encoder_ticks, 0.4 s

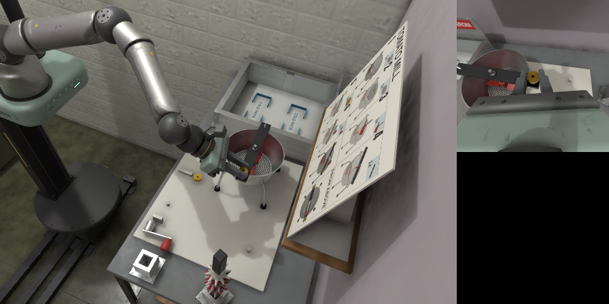R joints -20 69 -62 70 -61 -52 -85, 854 -66 192, 79 21 -57, 26 -97 -1, 24. Torso joints 582. Base. Camera 965 -589 918, -18 60 -78, 93 37 7
1825,2837,1345,2849,1348,1451,1081,24,582,0,0,2048

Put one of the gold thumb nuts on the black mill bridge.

1826,2842,1349,2849,1355,1453,1075,0,582,0,0,2048
